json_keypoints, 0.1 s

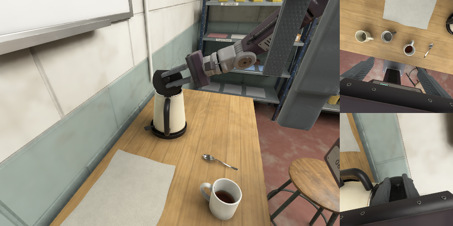R 659 -285 292, 91 6 -41, 41 -2 91, 31. L 402 62 469, 0 0 -100, 0 -100 0, 110. Camera 469 269 555, 26 -78 -57, -95 -31 -1
{"right": {"points": [549.7, -292.4, 341.2, 648.7, -284.8, 269.0, 669.7, -286.0, 316.0]}, "left": {"points": [402.4, 61.7, 589.0, 402.4, -3.2, 468.9, 402.3, 126.8, 469.1]}}

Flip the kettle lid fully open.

{"right": {"points": [550.2, -291.7, 341.2, 644.0, -283.7, 257.4, 675.3, -285.6, 327.4]}, "left": {"points": [402.6, 62.6, 588.8, 402.7, -2.4, 468.8, 402.6, 127.6, 468.8]}}
